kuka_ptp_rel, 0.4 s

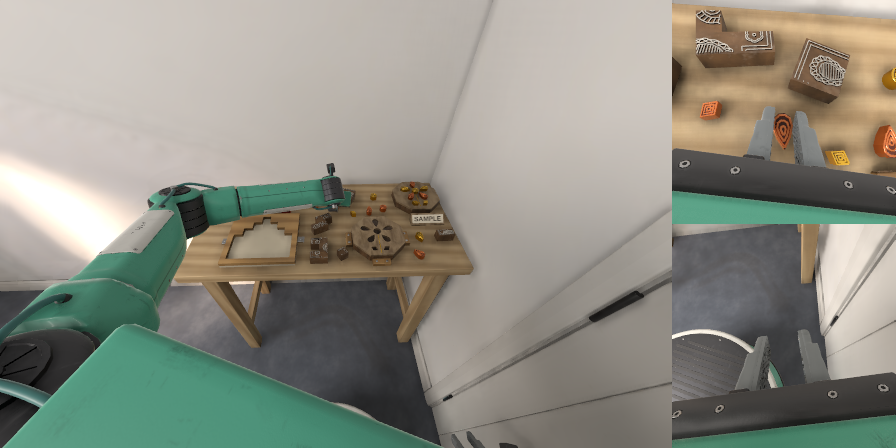R joints -48 -1 12 122 -140 45 -53, 257 -263 627, 59 26 -76, 43 -90 2, 30. L joints 69 35 -86 82 -145 62 72, 781 234 837, 64 13 -76, 19 -98 -1, 20. Torso joints 624. Base. Head 18 45. Camera 131 26 1417, 67 22 -71, 31 -95 0

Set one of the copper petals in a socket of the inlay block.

L: PTP_REL {A1 2.56, A2 -0.75, A3 1.43, A4 5.69, A5 1.41, A6 6.67, A7 0.87}
L: GRIP(14.7)
